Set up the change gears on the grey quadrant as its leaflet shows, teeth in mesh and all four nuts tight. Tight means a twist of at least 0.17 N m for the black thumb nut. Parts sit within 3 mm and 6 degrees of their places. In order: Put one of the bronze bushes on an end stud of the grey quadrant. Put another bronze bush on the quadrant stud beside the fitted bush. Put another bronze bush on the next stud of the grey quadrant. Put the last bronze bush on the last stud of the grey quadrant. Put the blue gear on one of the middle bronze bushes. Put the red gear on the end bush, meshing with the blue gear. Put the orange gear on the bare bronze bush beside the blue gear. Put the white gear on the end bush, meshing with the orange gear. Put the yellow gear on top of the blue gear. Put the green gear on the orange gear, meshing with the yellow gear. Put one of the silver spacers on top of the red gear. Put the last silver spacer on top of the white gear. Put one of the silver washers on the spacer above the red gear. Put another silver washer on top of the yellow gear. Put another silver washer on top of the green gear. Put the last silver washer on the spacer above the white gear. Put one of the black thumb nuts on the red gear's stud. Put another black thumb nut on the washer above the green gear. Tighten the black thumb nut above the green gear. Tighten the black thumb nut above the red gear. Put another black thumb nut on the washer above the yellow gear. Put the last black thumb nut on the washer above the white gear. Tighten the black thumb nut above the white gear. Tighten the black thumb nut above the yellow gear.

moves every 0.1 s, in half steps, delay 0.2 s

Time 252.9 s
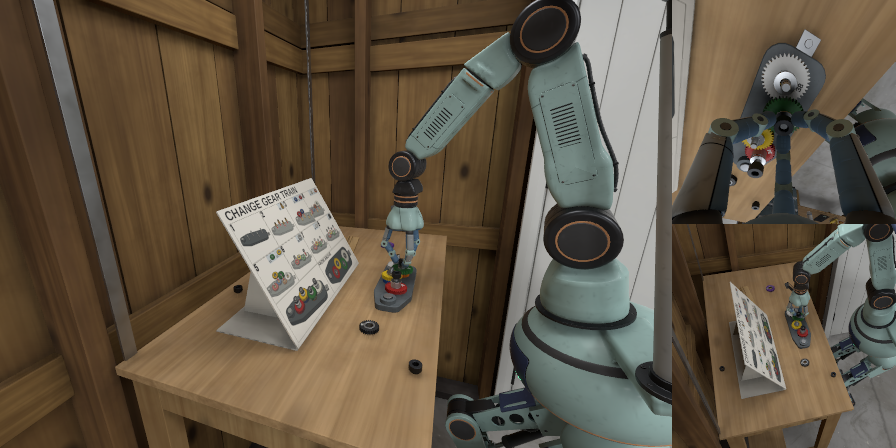C517 R542584448500600500592500460023t500480646i516510646m482509647e592460411

Rt500499500
R499500498500482500500i502501500
R499500498500440500500i501501500
R500500500500404500500t500499500
R500500500500390500500
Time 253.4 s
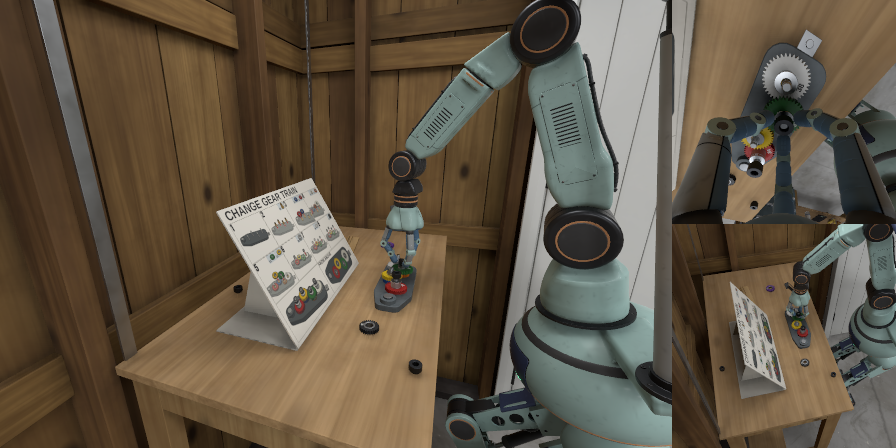C517 R541584448500600500595500470028t500478646i519511646m481510646e592460411

R500500500500390500500
R500500500500390500500
R500500500500388500500
R500500500500388500500
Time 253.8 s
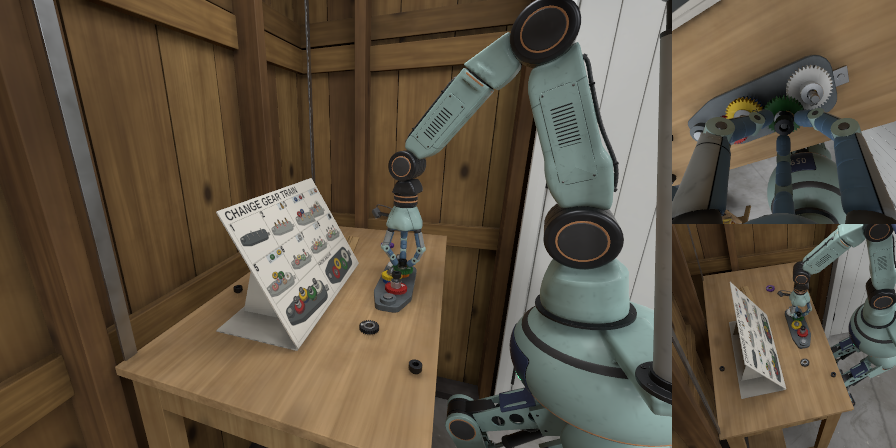C517 R541584448500600500592500539029t500478646i519512646m481511646e592460411

R500500500500388500500
R500500500500390500500
R500500500500390500500
R501500502500388500500
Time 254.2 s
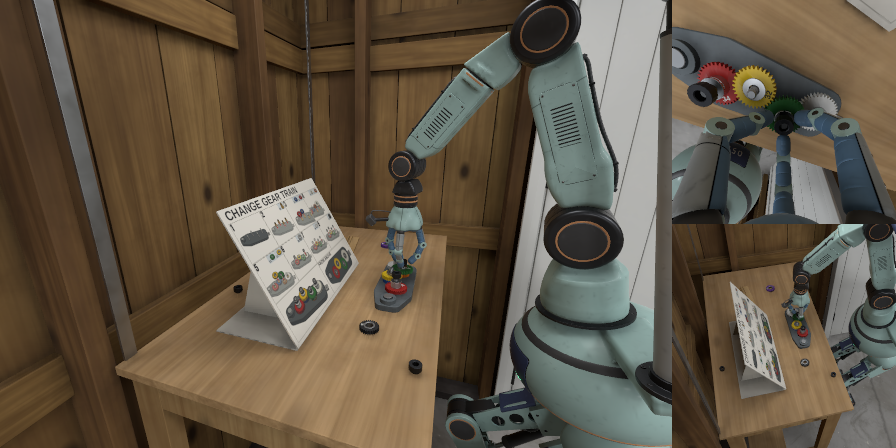C517 R541584448500600500523500597029t500477646i519512646m481511646e592460411

R501500502500388500500
R500500500500388500500
R500500500500388500500
R500500500500388500500
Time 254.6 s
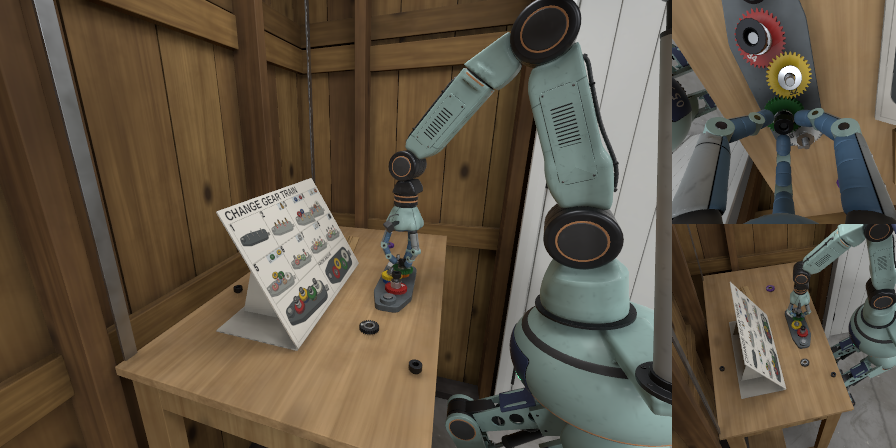C517 R542584448500600500444500583029t500477646i519512646m480511646e592460411

R500500500502388499500
R500500500502388499500
R500500500500388500500
R500500500500388500500
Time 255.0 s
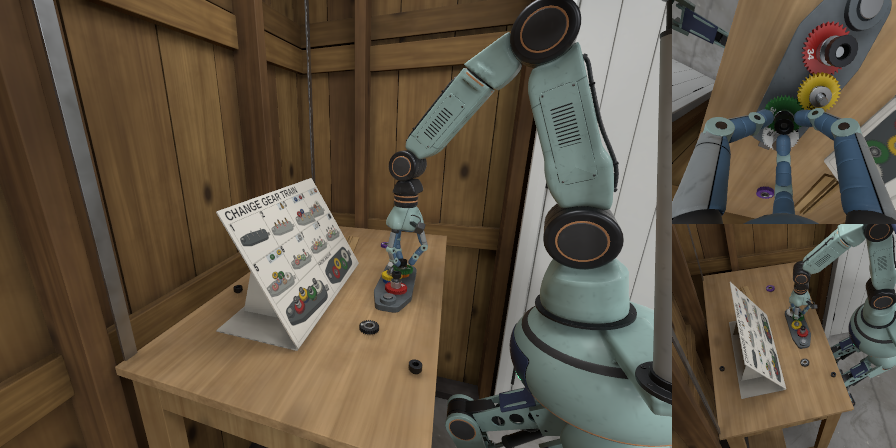C517 R542584448500600501401500514029t500477646i519512646m480511646e592460411

R500500500500390500500
R500500500500390500500
R500500500502388499500
R500500500502388499500
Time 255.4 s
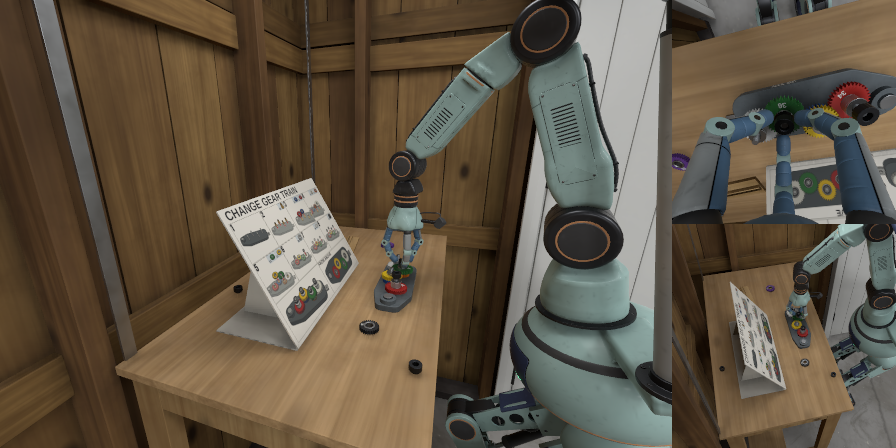C517 R542584448500600500423500436029t500477646i519512646m480511646e592460411

R500500500500390500500
R500500500500390500500
R500500500500388500500
R500500500500388500500
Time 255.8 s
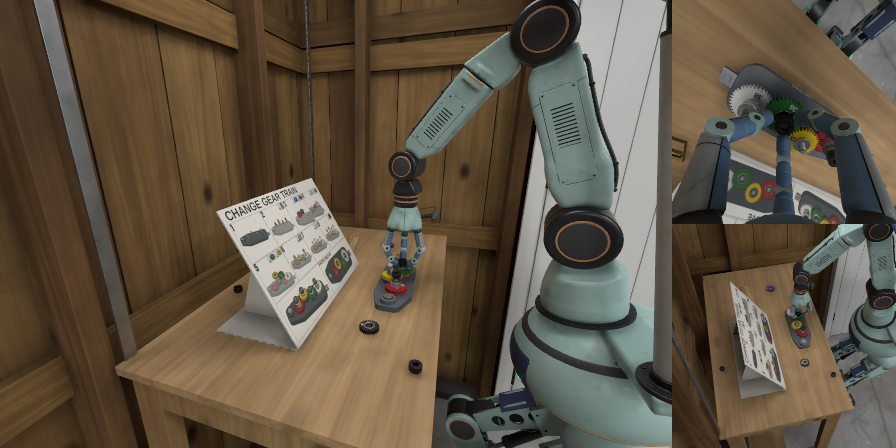C517 R542584448500600500496500400029t500477646i519512646m480511646e592460411

R500500500500408500500
R500500500500450500500
R500500500500484500500
hold
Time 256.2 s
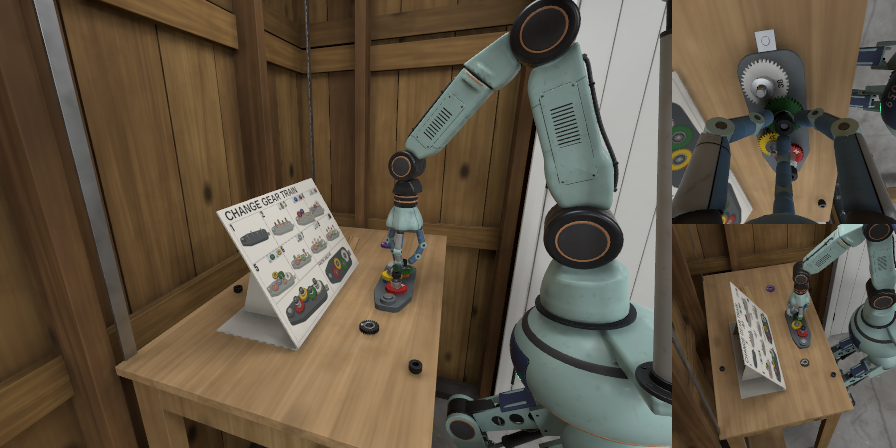C517 R542584448500600500563500422029t500477646i519512646m480511646e592460411

hold
Rt500504500i497498500m504499500
hold
Rt500504500
Rt500504500i497498500m504498500
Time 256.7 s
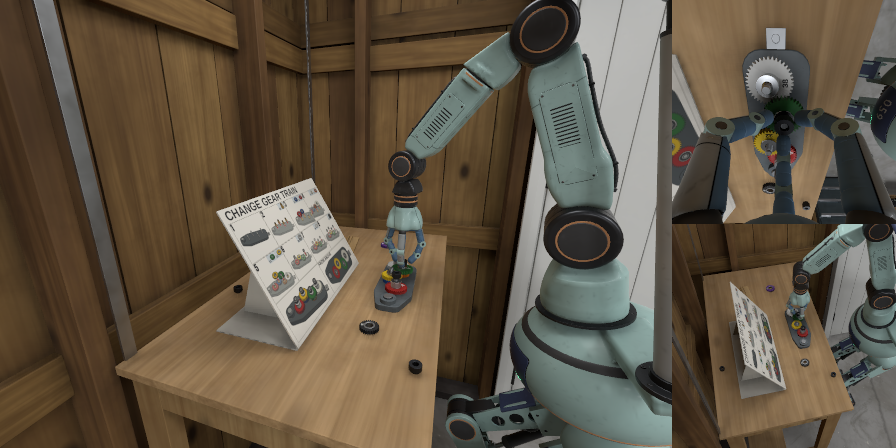C517 R542584448500600500565500424026t500479646i518511646m482510646e592460411

Rt500504500i497498500
Rt500502500m499500500
R500500500500518500500t500502499i497498499m503498498
R500500500500560500500t500506497i493495496m509495496
R500500500500596500500t500507496i491495495m510494495
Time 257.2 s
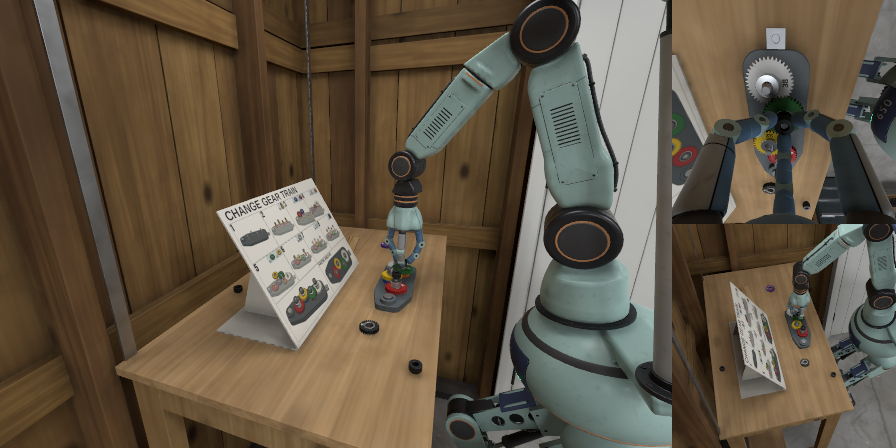C517 R542584448500600500565500424020t500483647i515509647m484509647e592460411

R500500500500608500500t500508496i490495495m510493495
R500500500500610500500t500509496i488495494m511492494
R500500500500612500500i487494493m512491493
R500500500500612500500
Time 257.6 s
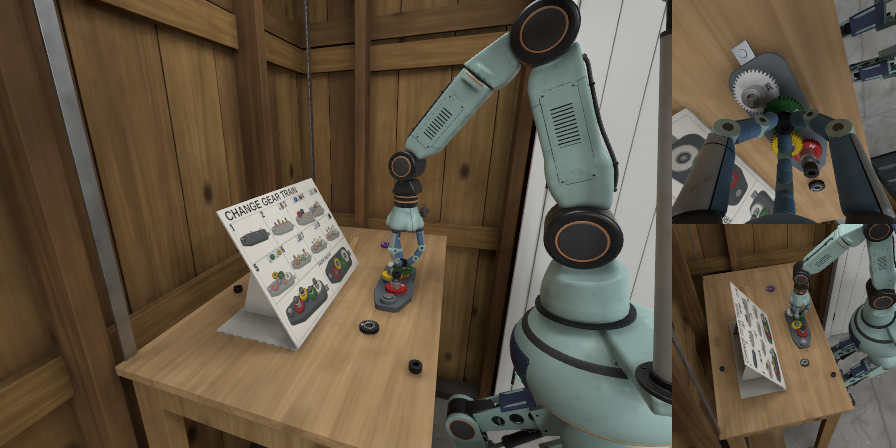C517 R542584448500600500511500401018t500484646i515508646m486509646e592460411

R500500500500612500500
R500500500500610500500t500509496i487495494
R500500500500612500500
R500500500498612501500
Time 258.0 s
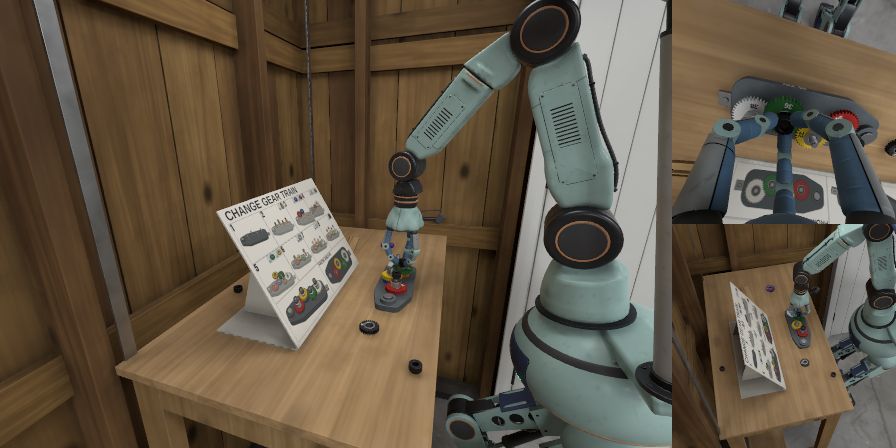C517 R542584448500600500426500432017t500484646i515508646m486509646e592460411

R500500500498612501500
R500500500500612500500
R500500500500612500500
R500500500500612500500
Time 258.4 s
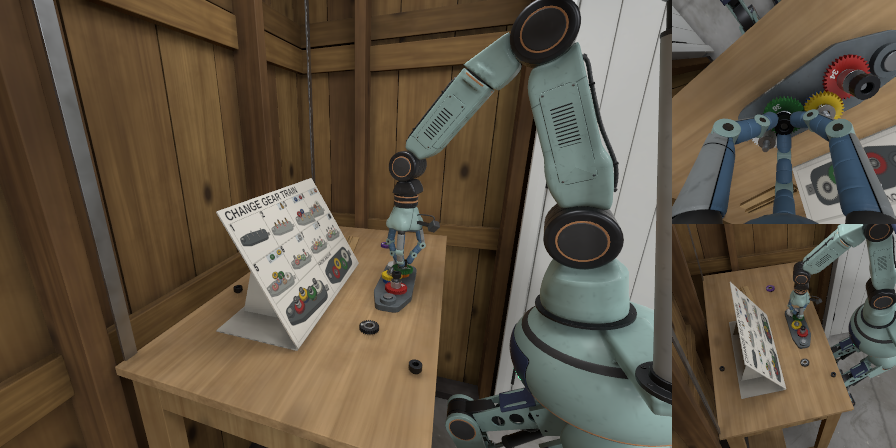C517 R542584448500600500400500510017t500484646i515508646m486509646e592460411

R500500500500610500500
R500500500500612500500
R500500500498612501500
R500500500498612501500
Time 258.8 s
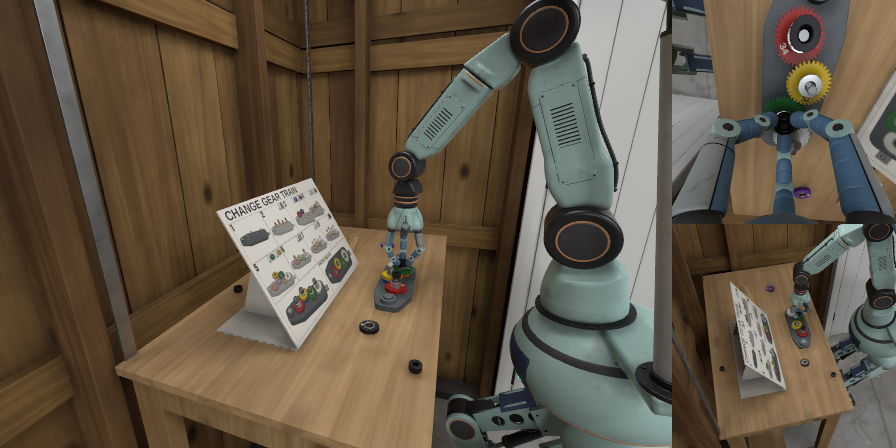C517 R542584448500600500440500580017t500484646i515508646m486509646e592460411

R500500500500610500500
R500500500500610500500
R500500500500612500500
R500500500500612500500
